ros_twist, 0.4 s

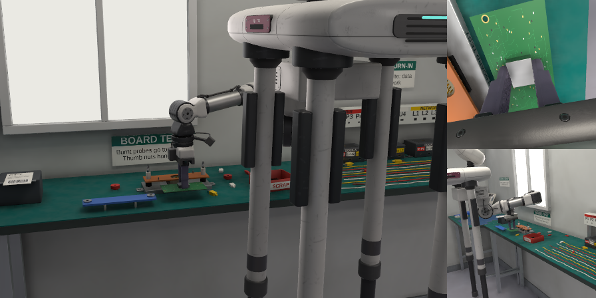R 532 246 50, 1 0 -100, -100 0 -1, 27. Base. Camera -934 565 520, 93 -28 -23, -29 -96 1

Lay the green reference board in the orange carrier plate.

twist: {linear: {x: 0.115, y: -0.001, z: 0.124}, angular: {x: 0.00, y: 0.00, z: 0.00}}
gripper: {position: 0.000}
cmd_vel: {linear: {x: 0.000, y: 0.000}, angular: {z: 0.000}}
